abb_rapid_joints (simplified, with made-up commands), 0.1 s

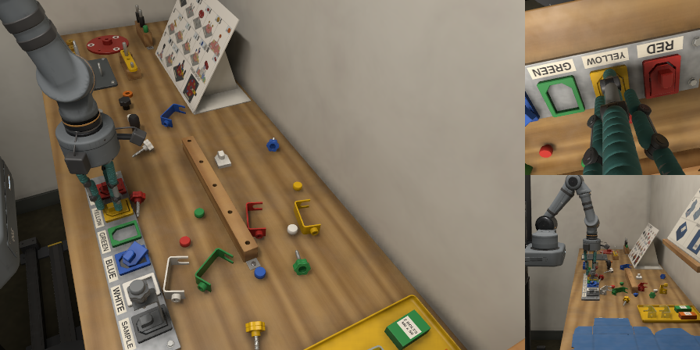R joints -93 103 27 137 -4 19 134, 309 113 47, 0 0 -100, -52 85 0, 29. Torso joints 788. Base. Camera 318 -529 672, 36 63 -69, 89 -46 4
MoveAbsJ [-93.2,103.0,26.7,136.9,-4.3,18.8,133.8], v10, fine, tool0;
g_MoveTo 28.9;
Set_torso [787.9];
Set_base [0.0,0.0,0.0];

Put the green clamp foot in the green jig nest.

MoveAbsJ [-95.0,97.3,23.5,136.2,-5.7,23.4,131.6], v300, fine, tool0;
g_MoveTo 49.9;
